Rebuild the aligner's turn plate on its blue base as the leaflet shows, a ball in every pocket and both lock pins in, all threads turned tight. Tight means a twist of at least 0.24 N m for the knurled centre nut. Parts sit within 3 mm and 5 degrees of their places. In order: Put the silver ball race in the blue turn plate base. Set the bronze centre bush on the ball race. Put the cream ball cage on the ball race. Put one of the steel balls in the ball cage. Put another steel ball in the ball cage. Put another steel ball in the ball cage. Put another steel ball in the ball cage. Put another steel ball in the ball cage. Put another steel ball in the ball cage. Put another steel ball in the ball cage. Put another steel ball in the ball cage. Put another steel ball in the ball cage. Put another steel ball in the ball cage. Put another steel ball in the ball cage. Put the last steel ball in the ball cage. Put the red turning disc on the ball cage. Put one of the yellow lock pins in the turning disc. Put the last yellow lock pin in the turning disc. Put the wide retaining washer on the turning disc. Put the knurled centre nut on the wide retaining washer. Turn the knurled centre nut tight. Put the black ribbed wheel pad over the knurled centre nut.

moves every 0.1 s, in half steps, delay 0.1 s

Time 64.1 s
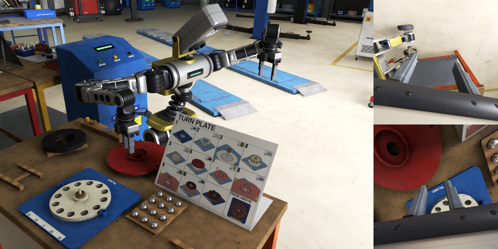C527 R445664518500600500559500419034e393622567 L595621620500600500555500416070e607598683

hold
hold
R500500500
hold
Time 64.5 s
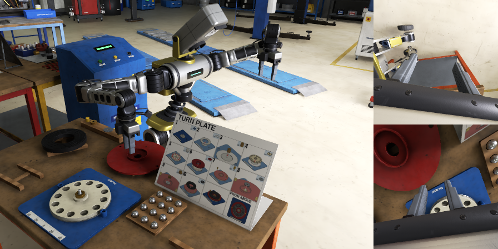C527 R445664518500600500559500419034e394622567 L595621620500600500555500416070e607598684

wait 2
R510508490
R527520476
R550536457
R567550439
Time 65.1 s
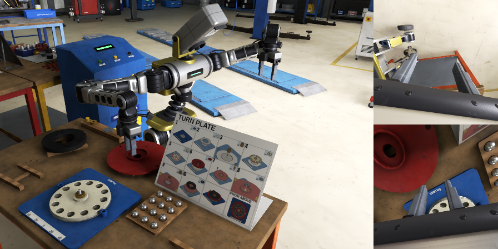C527 R449667515500600500559500419034e397621561 L595621620500600500555500416070e607598684

R580560428
R585564424
R582562425
R575556433
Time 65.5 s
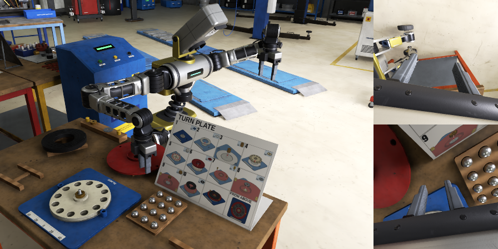C527 R464678501500600501559501419034e408620547 L595621620500600500555500416070e607598684

R557540449
R537526468
R518512485
hold
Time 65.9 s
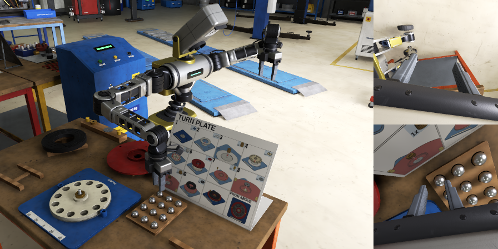C527 R476687490500600501559500419034e421622536 L595621620500600500555500416070e607598684

hold
hold
R499512495
R498526492
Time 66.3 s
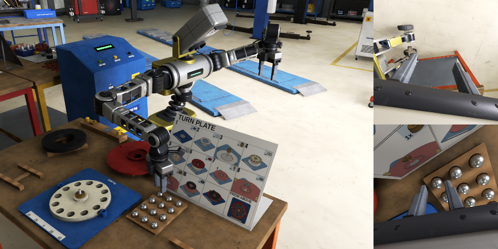C527 R477687490500600500559500419034e422622535 L595621620500600500555500416070e607598684

R499532495
R499528497
R500518500
hold
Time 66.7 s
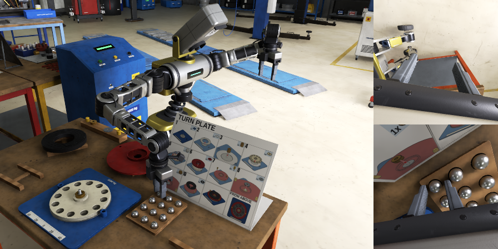C527 R476693488500600500559500419034e423623534 L595621620500600500555500416070e607598684

hold
hold
R500500500500500500485
hold
hold
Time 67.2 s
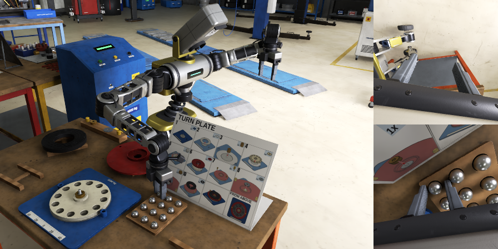C527 R476694488500600500559500419025e423623534 L595621620500600500555500416070e607598684

R500500500500500500493
R500492500
R500478500
R487462499
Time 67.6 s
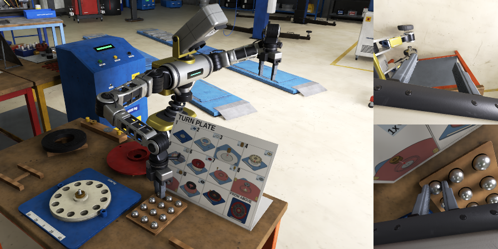C527 R476693488500600500559500419024e423623534 L595621620500600500555500416070e607598684

R463450497499500502500
R428452493498500503500
R392468491498500503500
R372480489498500503500
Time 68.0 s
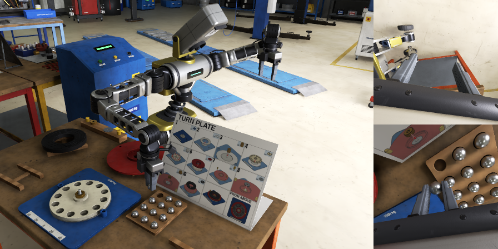C527 R465684488499600499559500419024e417621538 L595621620500600500555500416070e607598684

R366484488497500505500e445500552 Le500500500
R366484488496500507500e453504549
R368486489497500505500e460504546
R366486488497500505500
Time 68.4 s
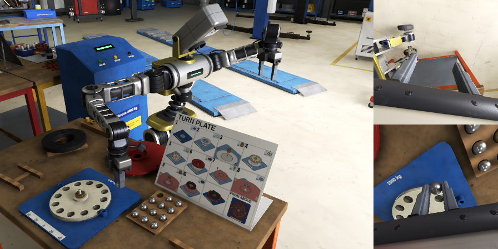C527 R437680485495600497559500419024e406621549 L595621620500600500555500416070e607598684

R366484488497500505500
R368482489496500507500
R368484489494500506500
R369492487495500504500e491502511
